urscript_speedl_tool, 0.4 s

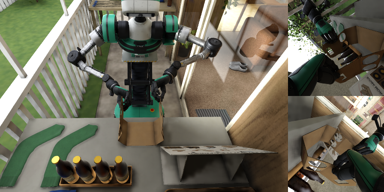R -94 706 539, 1 5 -100, 100 8 2, 0, tips 16 41 124, 22 53 125, 5 52 125, -12 50 121, -27 50 110. L 98 633 545, 5 20 -98, 100 -8 3, 0, tips 14 -40 124, 20 -51 125, 4 -51 126, -13 -50 122, -28 -49 109. Base. Camera 865, 2 74 67, 100 -3 0

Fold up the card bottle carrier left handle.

speedl(in_tool([0.019, 0.070, 0.000, -0.03, 0.02, 0.35]), a=5) # right
rq_move(254) # right
set_thumb([0.000, 0.000, 0.000]) # right
set_index([0.000, 0.000, 0.000]) # right
set_middle([0.000, 0.000, 0.000]) # right
set_ring([0.000, 0.000, 0.000]) # right
set_little([0.000, 0.000, 0.000]) # right
speedl(in_tool([0.020, -0.039, 0.006, 0.07, -0.01, -0.36]), a=5) # left
rq_move(255) # left
set_thumb([0.000, 0.000, 0.000]) # left
set_index([0.001, 0.003, -0.003]) # left
set_middle([0.000, 0.000, 0.000]) # left
set_ring([0.000, 0.000, 0.000]) # left
set_little([0.000, 0.000, 0.000]) # left
set_base([0.000, 0.000, 0.000])
